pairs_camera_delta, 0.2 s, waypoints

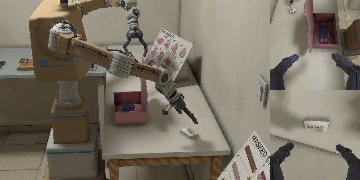R 246 124 1822, 50 62 60, -52 -34 78, 99, tips 0 -58 146, 0 58 147. L 6 -198 2156, 7 98 -16, -99 6 -11, 78, tips 0 47 146, 0 -47 147. Base. Camera 960, -1 -91 -41

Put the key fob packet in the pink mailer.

R: position x=+5 y=+29 z=+18 rotation rx=+0.0 ry=-0.5 rz=-0.1 thumb thumb_x=+0 thumb_y=+0 thumb_z=+0 index index_x=+0 index_y=+0 index_z=+0 | L: grip=-1 thumb thumb_x=+0 thumb_y=+0 thumb_z=+0 index index_x=+0 index_y=+0 index_z=+0 | base forward=+0 left=+0 turn_left=+0.0
